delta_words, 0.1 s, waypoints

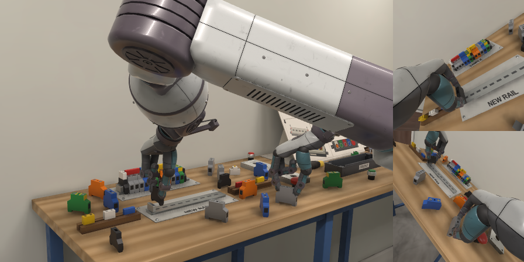R 264 400 1182, -3 100 2, -86 -4 51, 18, tips 22 32 153, 23 85 154, 9 56 79. L -95 382 1097, -4 100 2, 62 4 -78, 14, tips 20 -34 153, 23 -81 156, 9 -55 85. Camera 451, 0 20 98, 100 -2 0

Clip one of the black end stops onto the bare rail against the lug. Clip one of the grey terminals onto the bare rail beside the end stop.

R right 0 tipaway 0 close 16t502517496i502484497m500499501 L left 8 down 20 near 3 close 13t501482495i503517495m500499495
